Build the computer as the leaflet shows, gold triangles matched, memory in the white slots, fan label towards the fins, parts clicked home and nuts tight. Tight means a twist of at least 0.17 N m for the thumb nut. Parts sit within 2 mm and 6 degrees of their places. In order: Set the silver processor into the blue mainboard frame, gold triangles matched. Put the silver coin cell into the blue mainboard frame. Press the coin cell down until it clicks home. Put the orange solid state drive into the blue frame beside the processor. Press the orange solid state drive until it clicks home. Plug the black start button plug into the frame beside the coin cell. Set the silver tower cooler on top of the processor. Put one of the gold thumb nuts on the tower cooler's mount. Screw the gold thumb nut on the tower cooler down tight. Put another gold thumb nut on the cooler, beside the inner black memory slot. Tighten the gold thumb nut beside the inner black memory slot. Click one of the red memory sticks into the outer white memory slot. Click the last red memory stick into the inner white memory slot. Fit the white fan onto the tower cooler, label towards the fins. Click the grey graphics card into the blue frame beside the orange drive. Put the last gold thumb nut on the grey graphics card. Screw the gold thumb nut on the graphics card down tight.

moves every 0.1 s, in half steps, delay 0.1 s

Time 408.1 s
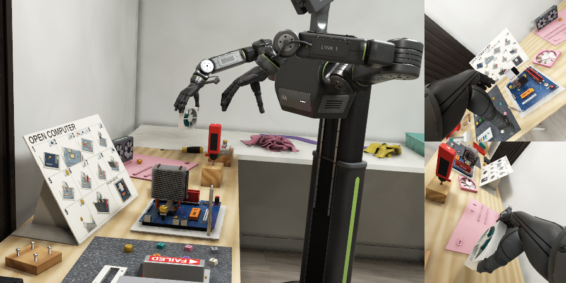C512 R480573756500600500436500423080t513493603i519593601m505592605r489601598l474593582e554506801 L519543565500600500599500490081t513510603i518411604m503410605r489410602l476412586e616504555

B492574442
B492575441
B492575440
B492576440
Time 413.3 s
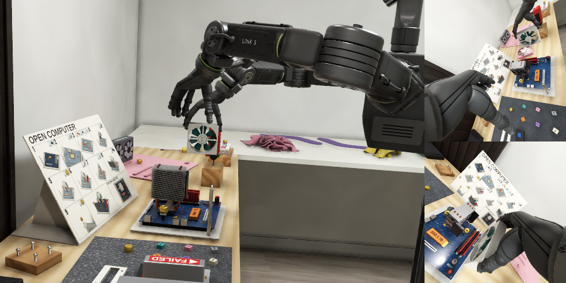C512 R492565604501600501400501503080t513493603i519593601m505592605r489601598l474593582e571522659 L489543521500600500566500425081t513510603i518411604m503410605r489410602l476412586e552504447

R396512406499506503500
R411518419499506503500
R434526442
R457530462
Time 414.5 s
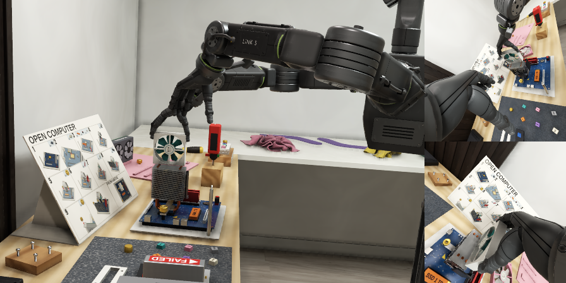C512 R471570584501600501400501508080t511493603i519593601m505592605r489601598l474593582e555524628 L489543521500600500567500425081t513510603i518411604m503410605r489410602l476412586e552505447

R512488521499506503500
R515492528498508501500
R515498528498508501500
R512508521
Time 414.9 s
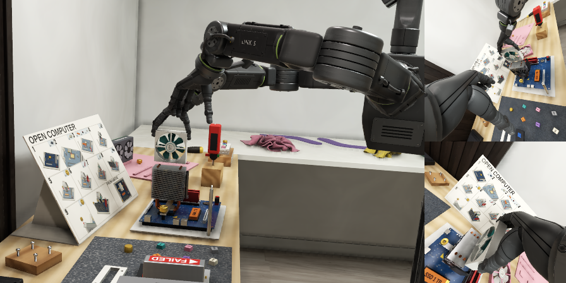C512 R472568586500600500401500511080t511493603i519593601m505592605r489601598l474593582e555524631 L489543521500600500566500425081t513510603i518411604m503410605r489410602l476412586e552505447

R506516513
R504520505
R503518501
Re498498495
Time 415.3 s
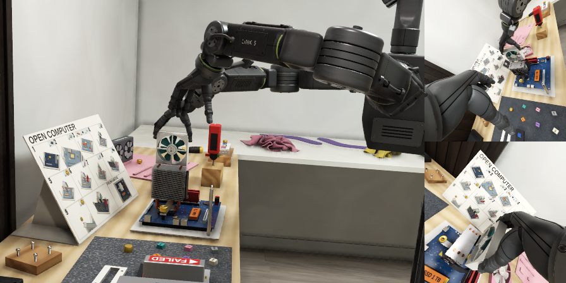C512 R473571588500600500401500513080t511493603i519593601m505592605r489601598l474593582e556525633 L489543521500600500566500425081t513510603i518411604m503410605r489410602l476412586e552505447

hold
R503500503
hold
hold
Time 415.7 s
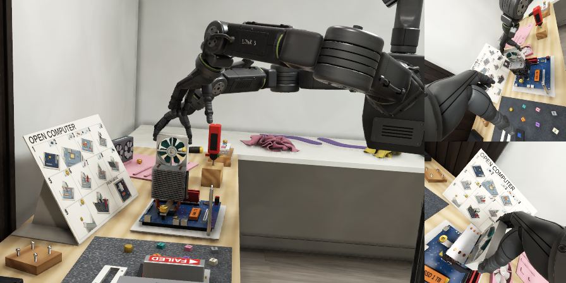C512 R473572588500600500401500513080t511493603i519593601m505592605r489601598l474593582e556525632 L489543521500600500566500425081t513510603i518411604m503410605r489410602l476412586e552505447

hold
hold
hold
R506498504
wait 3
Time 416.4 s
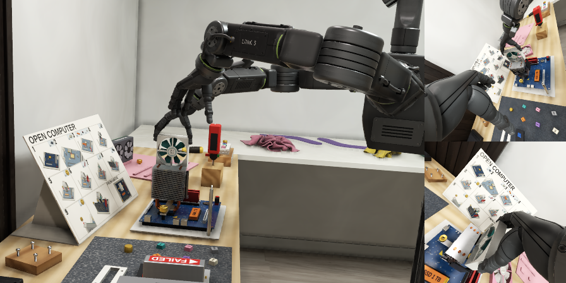C512 R473572589500600500401500513080t511493603i519593601m505592605r489601598l474593582e556525633 L489543521500600500566500425081t513510603i518411604m503410605r489410602l476412586e552505447

hold
R503500501
R501504502502502499500
R500508500
R500512500
R502512499
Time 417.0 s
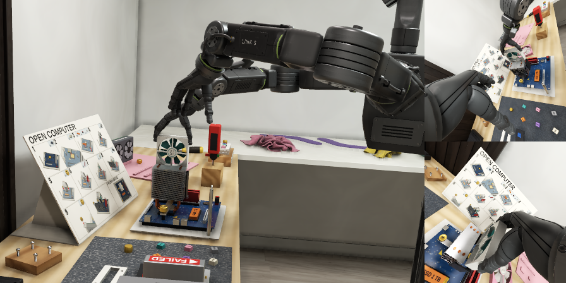C512 R473573589501600501401501513080t511493603i519593601m505592605r489601598l474593582e556525632 L489543521500600500566500425081t513510603i518411604m503410605r489410602l476412586e552505447

R503512501
R503510501
R503510501
R503510501
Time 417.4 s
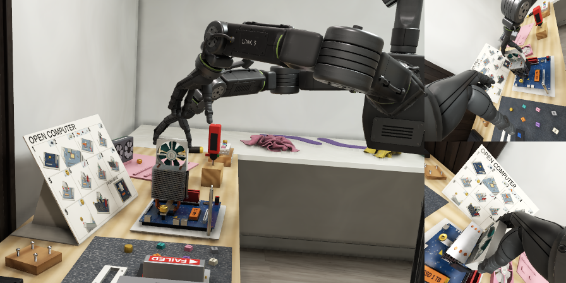C512 R472575589501600501401501514080t511493603i519593601m505592605r489601598l474593582e556526632 L489543521500600500566500425081t513510603i518411604m503410605r489410602l476412586e552505447

R504512500
R505514502
R503498501
R502498504
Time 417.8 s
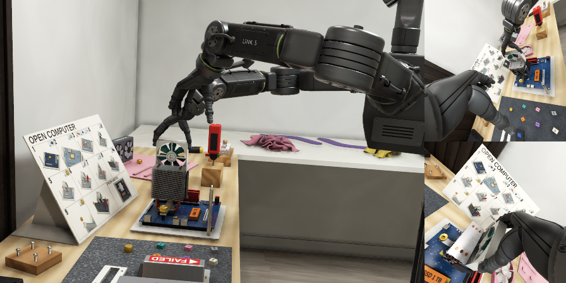C512 R472576588501600501401501514080t511493603i520593601m505592605r489601598l474593582e556527631 L489543521500600500566500425081t513510603i518411604m503410605r489410602l476412586e552505447

hold
hold
hold
hold
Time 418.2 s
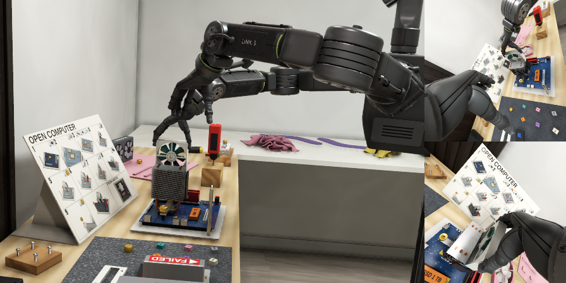C512 R472576589501600501401501514080t511493603i520593601m505592605r489601598l474593582e556527631 L489543521500600500566500425081t513510603i518411604m503410605r489410602l476412586e552505447

R505498502
R505492502
R503484503500500500500
R503484503
hold
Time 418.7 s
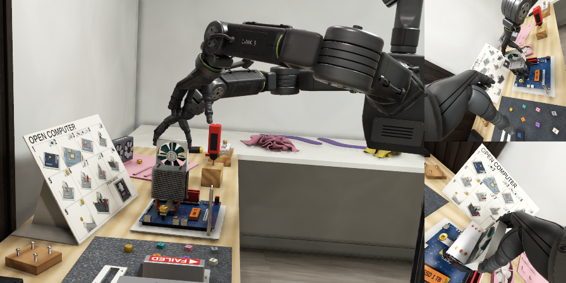C512 R472575589501600501401501514080t511493603i519593601m505592605r489601598l474593582e556526632 L489543521500600500566500425081t513510603i518411604m503410605r489410602l476412586e552505447

hold
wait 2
R503496501
R504494498496498502500
R505492496493498503500
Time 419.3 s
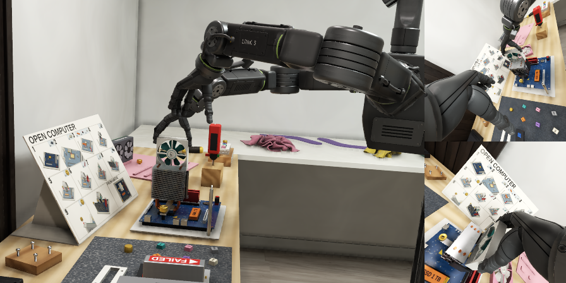C512 R472574589501600501401501514080t511493603i519593601m505592605r489601598l474593582e556526632 L489543521500600500566500425081t513510603i518411604m503410605r489410602l476412586e552505447

R505498498491498504500
R505504498
R504508500
R504510500
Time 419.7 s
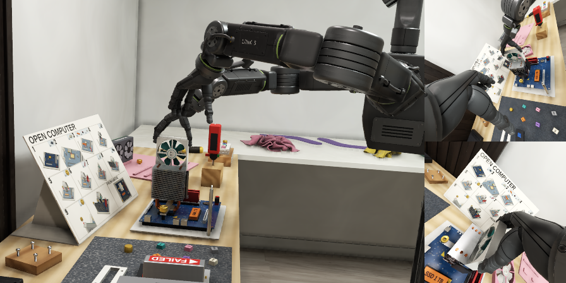C512 R473574588500600497401500513080t511493603i519593601m505592605r489601598l474593582e557526633 L489543521500600500566500425081t513510603i518411604m503410605r489410602l476412586e552505447

R503510501
R503512501
R503512501
R503512503
